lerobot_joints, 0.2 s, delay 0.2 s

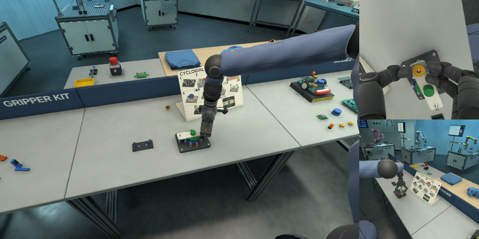R joints 100 47 -118 110 -69 -1 -3, 703 -299 79, 1 0 -100, -90 44 -1, 27, tips 0 -26 158, 15 24 160, -15 24 160. Torso joints 795. Base. Head -13 44. Camera 137 -26 754, 70 -16 -70, -23 -97 0
{"j1.pos": 100.3, "j2.pos": 47.1, "j3.pos": -117.8, "j4.pos": 110.1, "j5.pos": -68.6, "j6.pos": -0.9, "j7.pos": -2.7, "grip.pos": 18, "thumb_x.pos": 0.0, "thumb_y.pos": -25.7, "thumb_z.pos": 158.5, "index_x.pos": 15.2, "index_y.pos": 24.0, "index_z.pos": 160.1, "middle_x.pos": -15.2, "middle_y.pos": 24.4, "middle_z.pos": 160.4, "t1.pos": 794.8, "forward.pos": 0.0, "left.pos": 0.0, "turn_left.pos": 0.0, "pan.pos": -13.1, "tilt.pos": 44.1}

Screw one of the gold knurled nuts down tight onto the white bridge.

{"j1.pos": 103.2, "j2.pos": 46.3, "j3.pos": -121.9, "j4.pos": 110.4, "j5.pos": -65.5, "j6.pos": 0.3, "j7.pos": -47.0, "grip.pos": 18, "thumb_x.pos": 0.0, "thumb_y.pos": -26.0, "thumb_z.pos": 158.3, "index_x.pos": 15.2, "index_y.pos": 24.2, "index_z.pos": 160.1, "middle_x.pos": -15.2, "middle_y.pos": 25.0, "middle_z.pos": 160.3, "t1.pos": 794.6, "forward.pos": 0.0, "left.pos": 0.0, "turn_left.pos": 0.0, "pan.pos": -13.1, "tilt.pos": 44.1}
